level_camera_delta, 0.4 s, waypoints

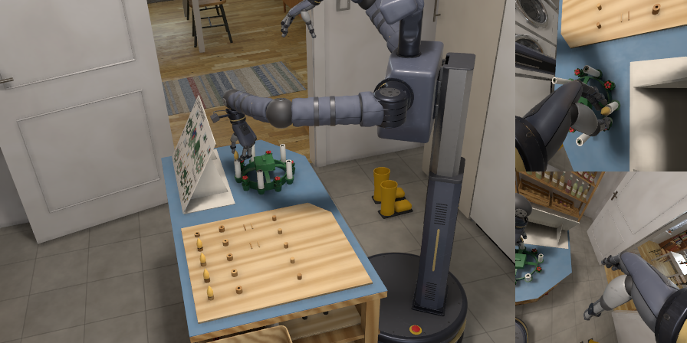R 104 680 2013, 0 100 0, -93 0 36, 96, tips 15 -12 123, 21 106 124, 4 106 125, -13 107 122, -28 104 102. L -157 1038 1753, -33 90 29, -66 -44 61, 23, tips 15 -27 124, 24 -67 126, 5 -63 125, -10 -42 57, -22 -41 52. Base. Camera 1161, -4 54 84, 100 8 0

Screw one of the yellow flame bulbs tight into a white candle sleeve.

R500500500 L500500500500496500503t500501500i499499499m501496500r500501507l501501505 B500500500
